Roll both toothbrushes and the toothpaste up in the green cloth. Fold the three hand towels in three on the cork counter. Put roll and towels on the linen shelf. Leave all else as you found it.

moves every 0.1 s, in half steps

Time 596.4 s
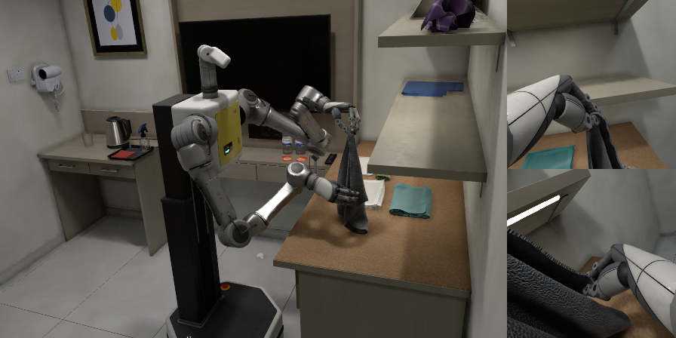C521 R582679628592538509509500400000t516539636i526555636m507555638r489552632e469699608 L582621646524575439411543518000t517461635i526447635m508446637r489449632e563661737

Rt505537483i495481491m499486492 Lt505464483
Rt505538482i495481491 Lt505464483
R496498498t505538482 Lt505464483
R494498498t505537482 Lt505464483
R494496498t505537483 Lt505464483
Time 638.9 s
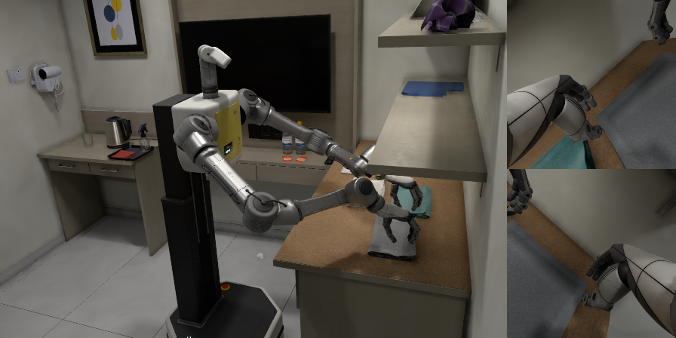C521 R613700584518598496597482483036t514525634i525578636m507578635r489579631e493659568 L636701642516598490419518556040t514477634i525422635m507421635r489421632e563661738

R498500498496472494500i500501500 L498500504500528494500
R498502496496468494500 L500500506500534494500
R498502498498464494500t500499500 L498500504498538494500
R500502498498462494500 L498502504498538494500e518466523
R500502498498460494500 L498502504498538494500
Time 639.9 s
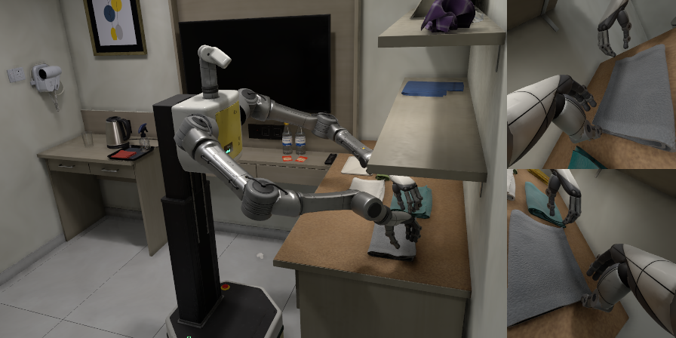C521 R614703583526597503586475544039t514523634i525578635m507578635r489579631e494643558 L636703643516597480470524592040t514477634i525422635m507421635r489421632e571644747

R500508500494464498500 L498508500504536496500
R500508502492462501500 L498508500504538496500
R500508504494462498500 L496510498504538496500
R500510504494464498500 L496508498502536494500
R498510502494468498500 L494508496502532496500
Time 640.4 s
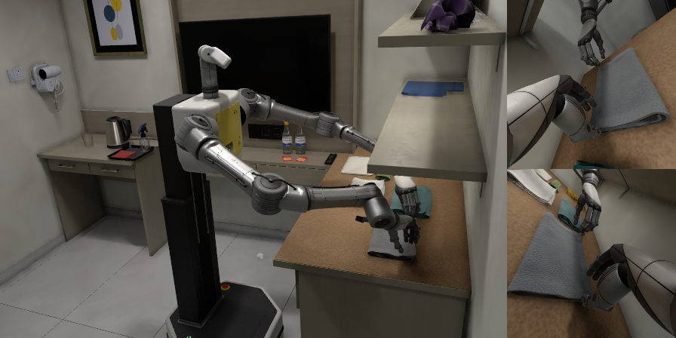C521 R615706583526596506567477570039t514523634i525578635m507578635r489579631e501641563 L637706642514596477502523597040t514477634i525421635m507421635r489421632e572641739

R498508502496472498500 L496508498502528496500
R498506502496480498500 L496504500502520496500
R498502502498486500500 L494502500502514498500
R496498502
R496496502498498500500
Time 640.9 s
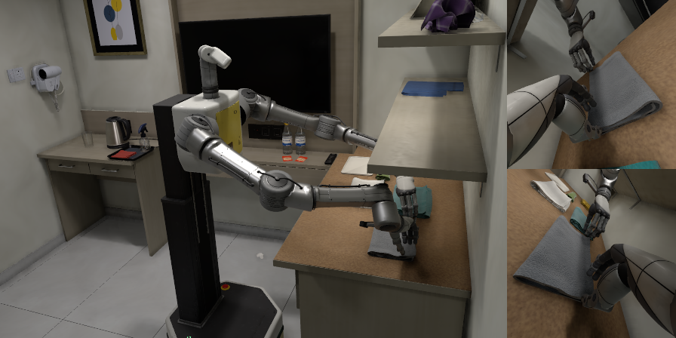C521 R615708583525596508557478579039t514523634i525578635m507578635r489579631e507642570 L636708642513596476516522596040t514477634i525421635m507421635r489421632e572643732

hold
R496496500
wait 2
R494496502
R494496504 L498496502
hold
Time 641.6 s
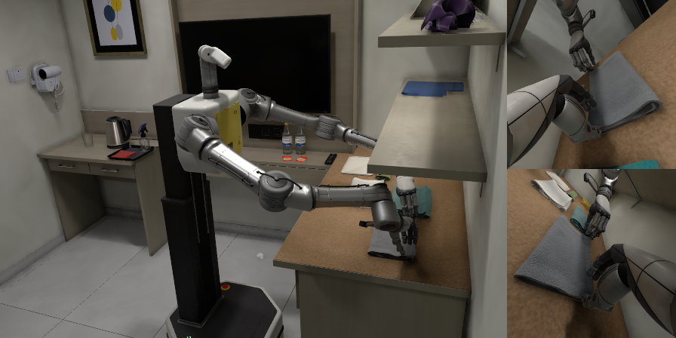C521 R615708583526596507557479579039t514523634i525578635m507578635r489579631e506642569 L636708642513596477516521596040t514477634i525421635m507421635r489421632e572642732

L496496502
hold
hold
R496500502 L496500502
R496504500 L498504502
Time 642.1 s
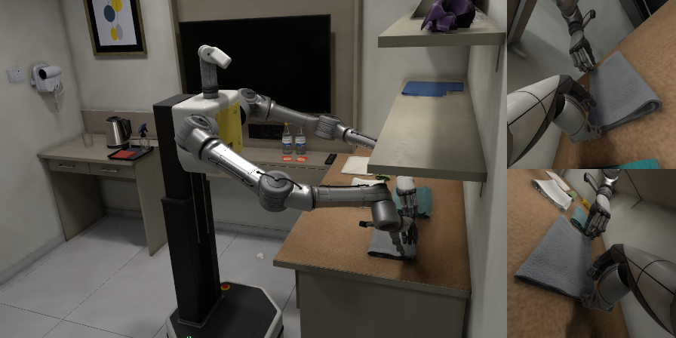C521 R615708583526596507557479580039t514523634i525578635m507578635r489579631e506642569 L636708642513596477515521596040t514477634i525421635m507421635r489421632e572642732

R496510500 L498510502
R498516502 L498516502
R498520500 L498520502
R500520500 L498522500
R498520500 L500520502
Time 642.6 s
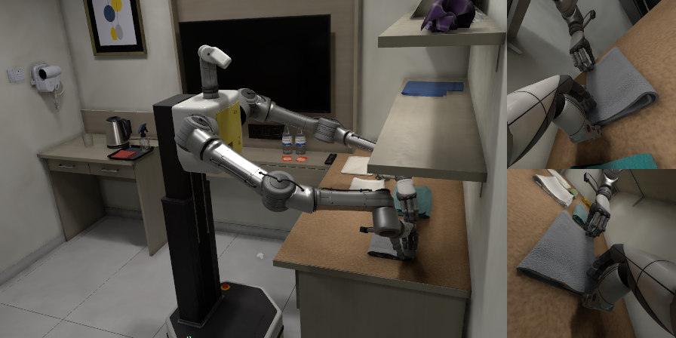C521 R616713582526596507557479579039t514523634i525578635m507578635r489579631e508644573 L637713642512596477516521596040t514477634i525421635m507421635r489421632e571645729

R498516502 L498518502
R496512502 L496514502
R494506502 L496508502
R494504502r500499500
Li500501500
